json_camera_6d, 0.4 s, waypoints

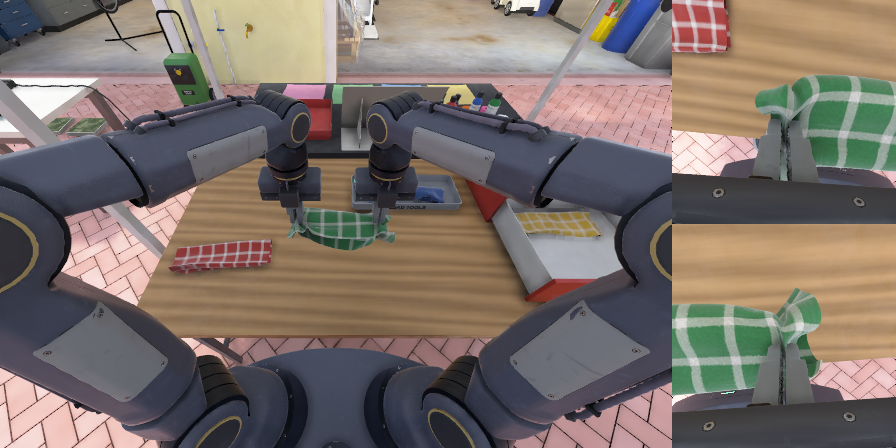R 94 -16 544, 2 62 79, 100 -2 -1, 2. L -87 -16 543, -2 62 78, 100 1 2, 5. Base. Head 0 52. Camera 693, 0 -62 -78
{"right": {"position": [0.094, -0.016, 0.544], "rotation": [-0.006, -0.787, 0.617, 1.000, -0.015, -0.009], "gripper": 0.002}, "left": {"position": [-0.087, -0.016, 0.543], "rotation": [-0.009, -0.784, 0.621, 1.000, 0.007, 0.024], "gripper": 0.005}, "base": [0.000, 0.000, 0.000], "head": [-0.001, 0.900]}

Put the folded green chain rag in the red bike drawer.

{"right": {"position": [0.095, -0.016, 0.544], "rotation": [-0.006, -0.787, 0.617, 1.000, -0.014, -0.008], "gripper": 0.005}, "left": {"position": [-0.087, -0.016, 0.543], "rotation": [-0.009, -0.784, 0.621, 1.000, 0.008, 0.026], "gripper": 0.000}, "base": [0.000, -0.065, -0.002], "head": [-0.001, 0.900]}
